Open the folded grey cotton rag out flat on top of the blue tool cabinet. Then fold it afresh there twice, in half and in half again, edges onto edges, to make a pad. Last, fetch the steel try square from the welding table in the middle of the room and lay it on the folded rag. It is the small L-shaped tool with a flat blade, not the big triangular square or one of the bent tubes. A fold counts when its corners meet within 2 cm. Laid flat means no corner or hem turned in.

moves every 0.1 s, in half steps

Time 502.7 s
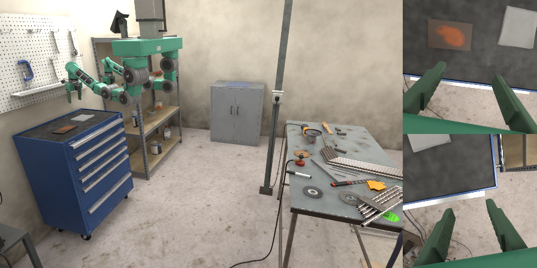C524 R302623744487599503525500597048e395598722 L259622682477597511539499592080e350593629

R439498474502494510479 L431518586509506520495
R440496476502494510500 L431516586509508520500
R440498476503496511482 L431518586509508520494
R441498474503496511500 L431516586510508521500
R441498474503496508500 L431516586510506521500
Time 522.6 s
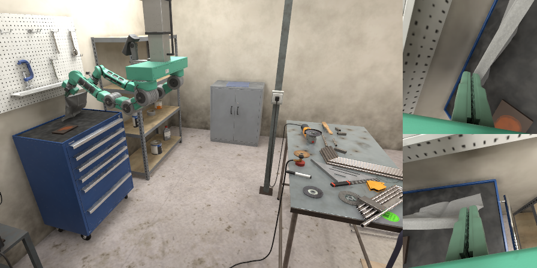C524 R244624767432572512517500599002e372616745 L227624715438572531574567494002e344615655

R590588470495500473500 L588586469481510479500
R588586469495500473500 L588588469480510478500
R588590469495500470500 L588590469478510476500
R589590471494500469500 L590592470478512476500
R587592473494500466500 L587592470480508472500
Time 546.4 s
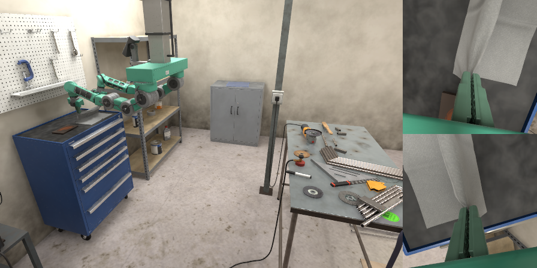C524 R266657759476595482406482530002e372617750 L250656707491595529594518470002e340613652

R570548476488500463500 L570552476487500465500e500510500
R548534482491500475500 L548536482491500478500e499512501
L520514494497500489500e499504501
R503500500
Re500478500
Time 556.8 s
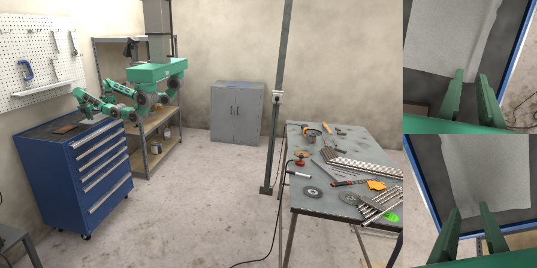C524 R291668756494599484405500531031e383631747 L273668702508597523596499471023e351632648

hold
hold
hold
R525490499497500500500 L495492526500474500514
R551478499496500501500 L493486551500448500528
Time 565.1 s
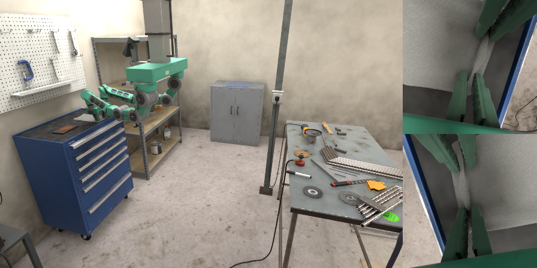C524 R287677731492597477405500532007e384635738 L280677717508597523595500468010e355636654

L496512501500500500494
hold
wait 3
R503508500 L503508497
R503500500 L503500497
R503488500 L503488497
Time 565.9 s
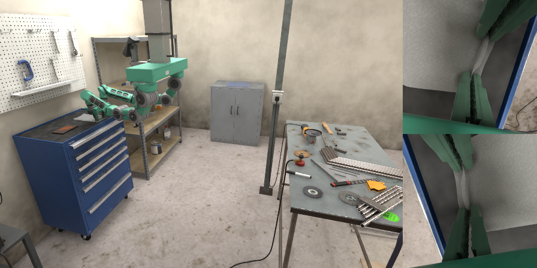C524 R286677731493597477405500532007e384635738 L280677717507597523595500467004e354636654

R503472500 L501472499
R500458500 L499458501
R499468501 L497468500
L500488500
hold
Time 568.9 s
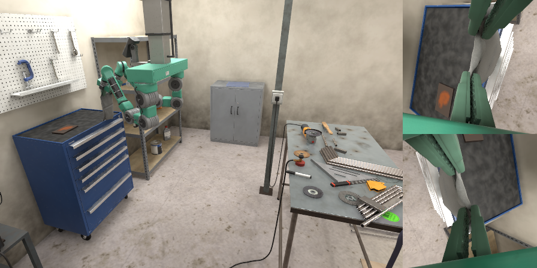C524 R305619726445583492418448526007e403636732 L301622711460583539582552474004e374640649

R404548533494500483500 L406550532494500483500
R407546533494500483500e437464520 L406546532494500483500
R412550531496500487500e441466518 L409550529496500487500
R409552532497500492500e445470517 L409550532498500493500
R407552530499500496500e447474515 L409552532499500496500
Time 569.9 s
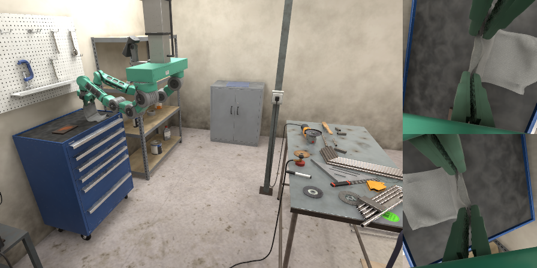C524 R261643740459590488411464528007e374617740 L256645726474591534589536471004e347620659

R456546514497500492500 L458548515498500490500
R507550498493500479500 L507546496493500479500
R549552483488500469500e492494503 L549548483488500469500
R569556477488500463500e496508501 L569550477488500463500
R570552476488500463500e497514500 L572548477488500463500
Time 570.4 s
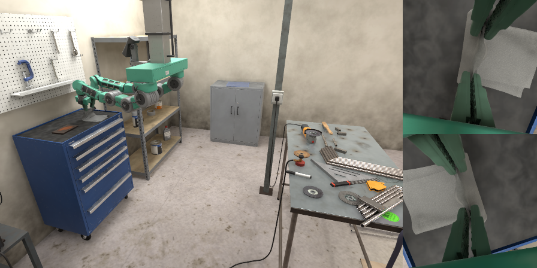C524 R259656741475595482407481530007e368610742 L255657726490595529593519470004e342610661

R570548476488500463500e500510500 L570544476488500463500e501506499
R556538482491500472500 L556536482491500472500e499516501
R531520491495500485500 L531518491e499512501
L506500497499500496500e500496500
Le500494500
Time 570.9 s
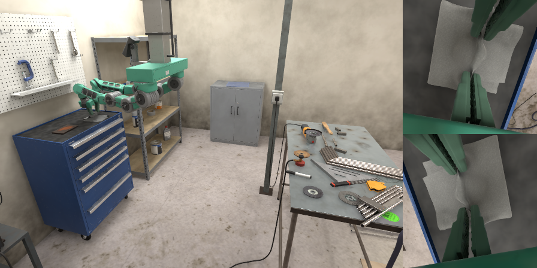C524 R272665737496597476405504531007e368611742 L267665722511597522595497469004e342612661

hold
L503500500
hold
hold
hold
hold
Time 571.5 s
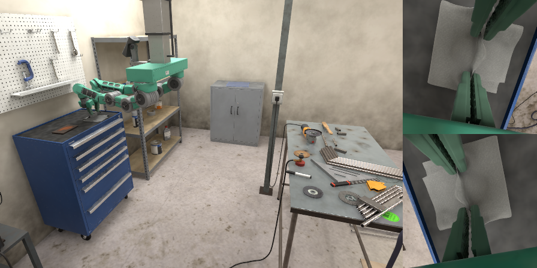C524 R272665737496597476405504531007e368611742 L267665722511597522595496469004e342612661

R525506494497500492500 L525506494497500492500
R552514489495500485500 L549514489495500485500
R569522486494500480500 L568520487494500480500
R569522486494500480500 L566518486493500482500
R555522489494500486500 L552518489494500486500
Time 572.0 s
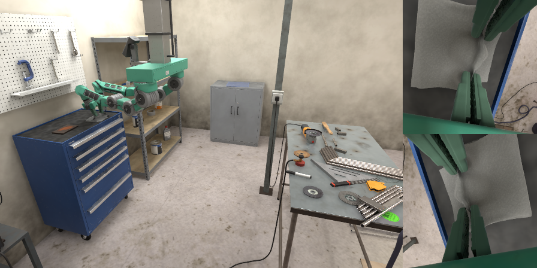C524 R283668734507596472406516530007e372617742 L279668720522596519594484470004e345617660

R541524492 L538522492
R521530495501500504500 L521530495500500503500
R504530499504500513500 L506530500504500513500
R494528500509500522500 L496526501509500522500
R492520503509500528500 L493520502509500528500
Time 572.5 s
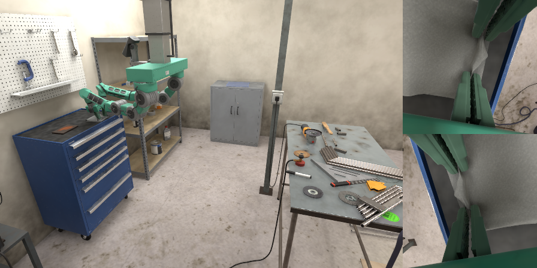C524 R288674734504596473406513531007e380629740 L283674719519596519594487470004e352629657

R499512501506500520500 L497512500506500520500
R500506500503500508500 L499506501503500508500
hold
R497500500 L497500500
hold
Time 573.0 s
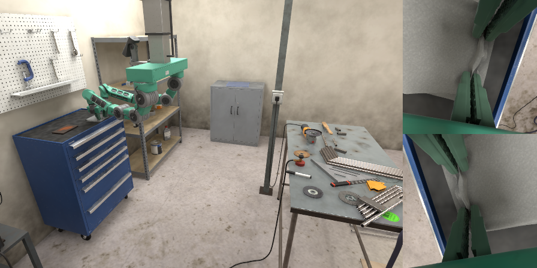C524 R287676734493597477405500531007e384635739 L282676719508597523595500469004e356635655

hold
hold
R500502500500500500517 L500502500500500500526
R500504500 L500504500
R499504501 L497504500
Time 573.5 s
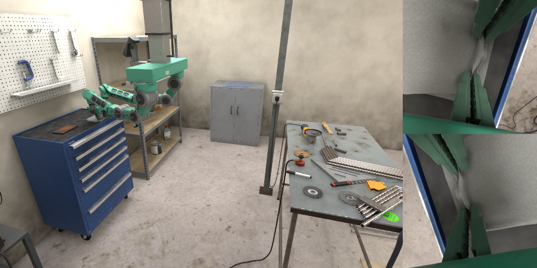C524 R288676734493597477405500531009e384635739 L283677719508597523595500469005e356635655

R494500503 L494500500
R492500503 L490500502
R492500503 L490500502
R494500503 L490500502
R499498501 L493498502
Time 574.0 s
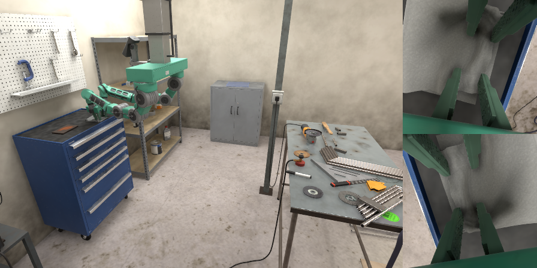C524 R286676735493597477405500531024e382633740 L280676720508597523595500469029e354633656

R500488500 L496488501
R500478500 L497478500
R499464501 L499464501
R499458501 L499460501
R499470501 L499470501
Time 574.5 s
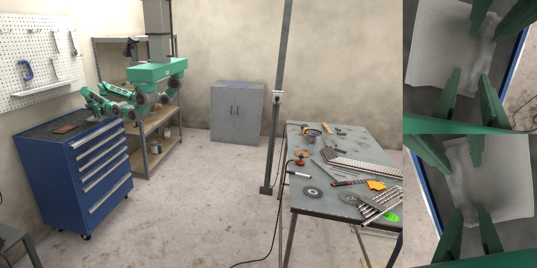C524 R285669735493597477405500531024e382631740 L279669720508597523595500470030e353629657

R501490499
R501500499 L501500499
hold
hold
R507494510499500501503 L503502491493480499497
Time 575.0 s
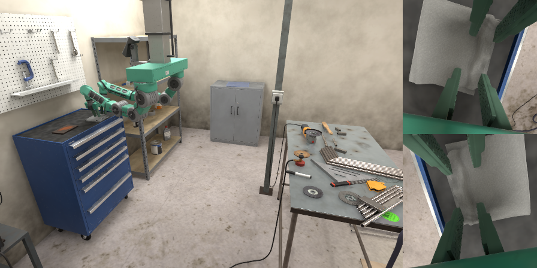C524 R286668735493597477405500531024e381630740 L279668720508597523595500469030e352629657

R517488517499500501504 L508502480486458497496
R525486524 L512504476483446498500
R523486522497500500507 L511504474483444498500
R520486522 L509504473483444495496
R520486522 L509502476483444495496
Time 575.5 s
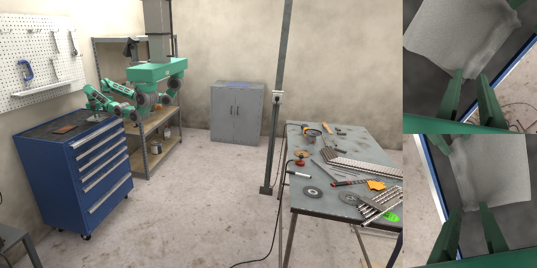C524 R290665740492597475405500531031e385631742 L282669714503599512599496513023e356632656

R522486524 L512504476482446496500
R522486521497500500503 L514504474482446496500
R519488518 L512508479484454496500
R514492514 L508514483487464496500
R507494507 L504522490493480499500
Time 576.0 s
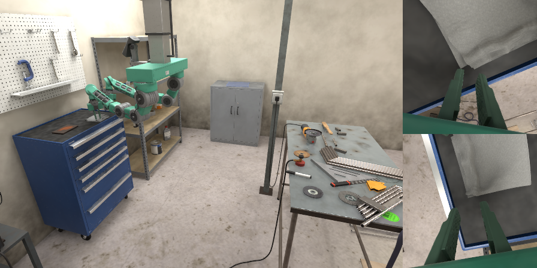C524 R295661745491596474405500531034e388632744 L285671709504600500585497553022e357632657

L501524496
L501518499
R500500500
hold
hold
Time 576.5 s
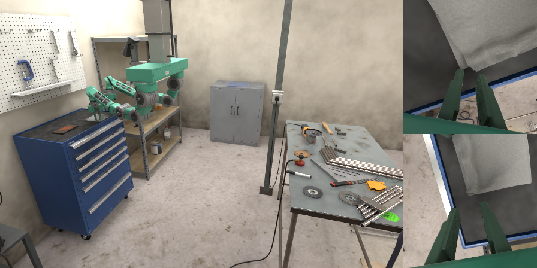C524 R296661745492596474405500531034e389631744 L285674708504600499583498556022e358635657

L500506500
L499512501
L500516500
L500514500
L500512500e500498500
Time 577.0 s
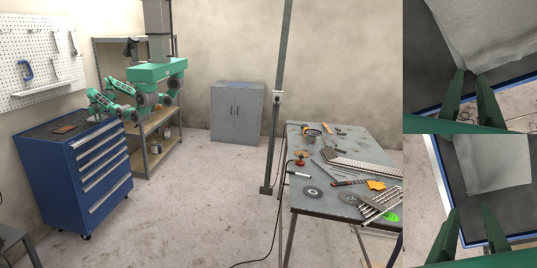C524 R296661745492596474405500531034e389631744 L285677708504600499583498556022e358636657

L500510500
L500504500500500500497
hold
hold
L501504499499500499496
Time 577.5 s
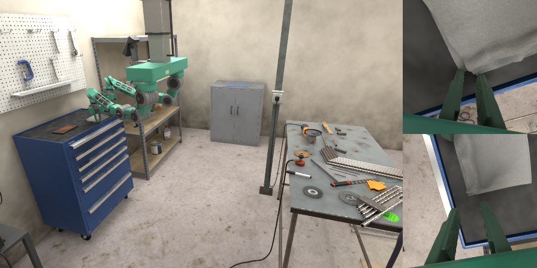C524 R296661745492596474405500531034e389631744 L285677708504600499583498556020e358635657

L501504499499500499490
L500504500500500500505
L500502500500500500507
hold
hold
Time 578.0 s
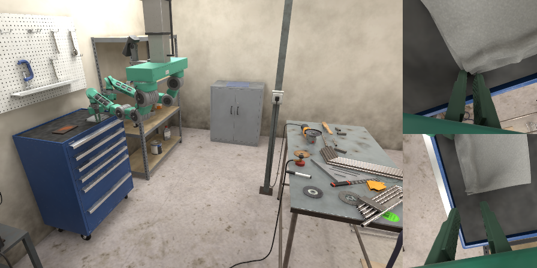C524 R295661745492596474405500531034e389631744 L285677708504600498583497556016e358635657

hold
hold
L500506497500500500497
L497506497500500500490
L496506496
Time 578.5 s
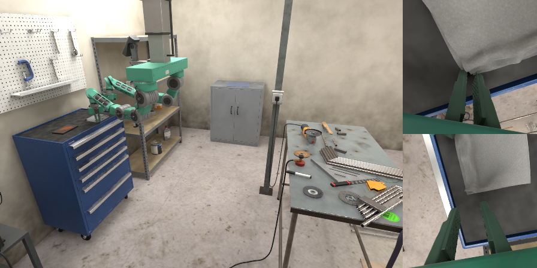C524 R296661745492596474405500531034e389631744 L284678708504600499583497556009e358635657

L496506496500500500496
L496506496
L496506496
hold
hold
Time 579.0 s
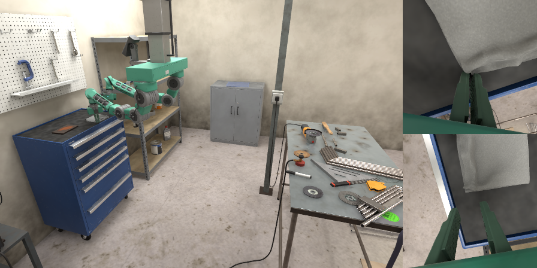C524 R295661745492596474405500531034e389631744 L283678707504600499583497556006e357635656

L500506497
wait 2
L501504499
L501498499
L503486497
L507468490
L511456483
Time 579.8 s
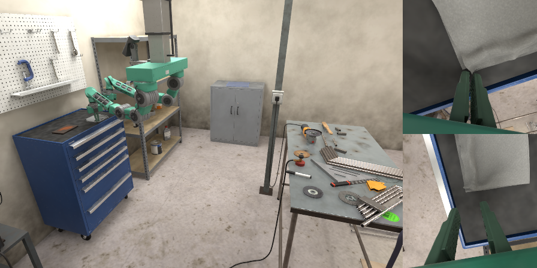C524 R296661745492596474405500531034e389631744 L284674706504600499583497556006e357634656

L510468487
L506486494
hold
hold
hold
L494504503500496497515
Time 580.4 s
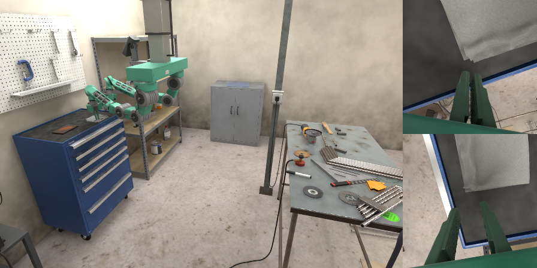C524 R296661745492596474405500531034e389631744 L285671705504600499583497556006e358633655

L490508507500492497500
L490512510501494499500
L493514510
L497518506
L497518503
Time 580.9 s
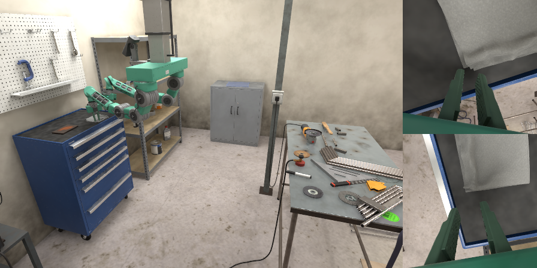C524 R296661745492596474405500531034e389631744 L283674706505600499581496559021e356633656

L499514501
L500512500
L500512500
L500512500
hold
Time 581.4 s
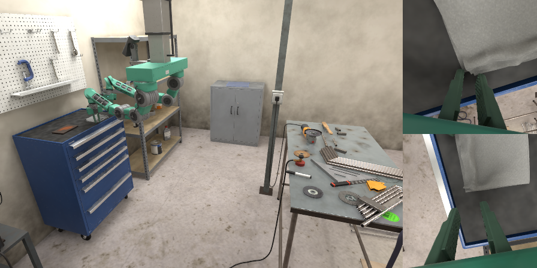C524 R296661745492596474405500531034e389631744 L283677707505600500581496559021e357635656

L500504500
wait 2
L501506499500500500496
L501508499500500500492
hold
L500508497499500499490
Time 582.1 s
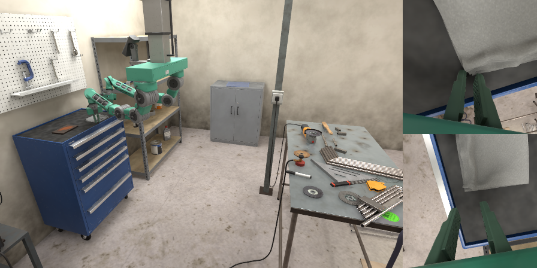C524 R295661745492596474405500531034e389631744 L283677707505600500581496559014e357636656

L500508497
L497506497500500500497
L496506496
L497506494
L499506496499498499505
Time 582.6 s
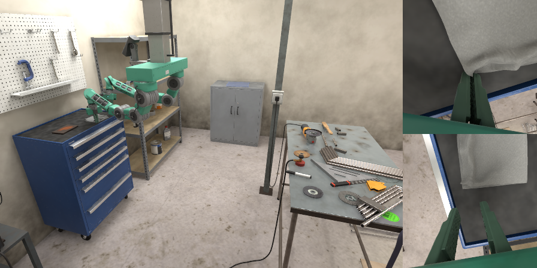C524 R295661745492596474405500531034e389631744 L282678706505600500581496558004e356636656

L499506496
L499506496
L499506496
hold
hold
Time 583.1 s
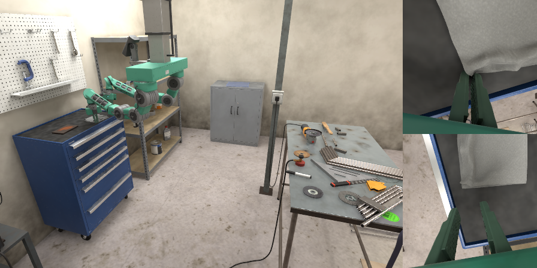C524 R295661745492596474405500531034e389631744 L281678706505600500581496559007e356635656

hold
L501506499
L501498499
L503488497
L508470489
L511456483
